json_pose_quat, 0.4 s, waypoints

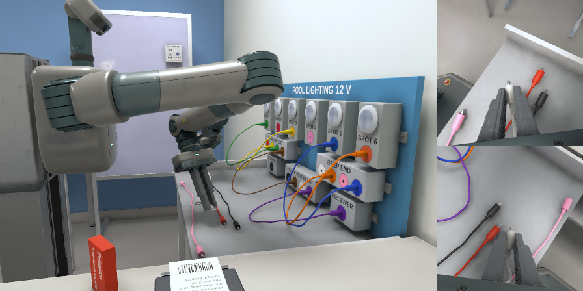R 407 -171 60, 25 -44 -87, -87 -50 0, 13. L 433 307 64, -31 39 -87, 78 62 0, 13. Base. Camera 259 -982 388, 21 96 -18, 98 -21 0
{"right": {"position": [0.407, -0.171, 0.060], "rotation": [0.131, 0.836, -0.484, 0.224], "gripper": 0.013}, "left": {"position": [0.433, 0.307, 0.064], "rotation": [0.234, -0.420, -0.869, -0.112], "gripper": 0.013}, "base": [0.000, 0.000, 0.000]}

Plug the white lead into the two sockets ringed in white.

{"right": {"position": [0.421, -0.170, 0.139], "rotation": [0.104, 0.877, -0.405, 0.235], "gripper": 0.000}, "left": {"position": [0.440, 0.291, 0.139], "rotation": [0.186, -0.588, -0.771, -0.158], "gripper": 0.000}}
